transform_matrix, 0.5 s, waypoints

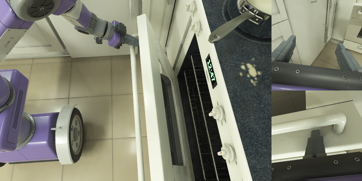R 257 -649 708, 0 -81 -59, 100 0 0, 0. L 363 41 760, 50 -85 -17, -86 -47 -19, 94. Camera -251 -621 1363, 40 -2 -92, -6 -100 -1
right matrix: -0.003 1.000 -0.001 0.257 0.588 0.001 -0.809 -0.649 -0.809 -0.002 -0.588 0.708; gripper: 0.000
left matrix: -0.083 -0.860 0.503 0.363 -0.240 -0.473 -0.848 0.041 0.967 -0.191 -0.167 0.760; gripper: 0.094

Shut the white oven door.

right matrix: -0.008 1.000 0.002 0.261 0.616 0.006 -0.788 -0.739 -0.788 -0.005 -0.616 0.738
left matrix: -0.083 -0.860 0.503 0.363 -0.240 -0.473 -0.848 0.040 0.967 -0.191 -0.167 0.760
